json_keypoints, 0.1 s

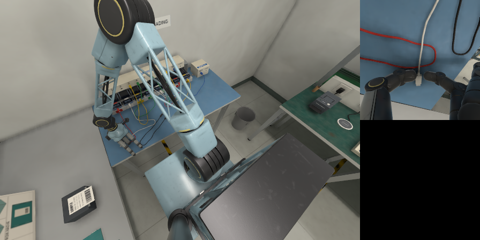R 492 269 816, -7 -2 -100, -94 -32 7, 15, tips 0 -20 158, 30 125 157, 0 18 160, -30 125 157. Base. Camera -3 164 1631, 44 -31 -85, -57 -82 0
{"arm": {"points": [500.7, 271.5, 936.0, 508.6, 274.7, 815.1, 475.7, 263.4, 817.6], "thumb": [0.0, -20.0, 157.8], "index": [30.3, 124.6, 157.0], "middle": [0.0, 18.1, 159.9], "ring": [-30.3, 124.7, 157.0]}, "base": [0.0, 0.0, 0.000]}

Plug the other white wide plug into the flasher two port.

{"arm": {"points": [500.4, 271.6, 925.9, 508.7, 274.8, 805.0, 475.8, 263.5, 807.4], "thumb": [0.0, -20.2, 158.3], "index": [30.3, 124.7, 156.9], "middle": [0.0, 18.4, 159.8]}, "base": [-0.1, 0.0, 0.000]}
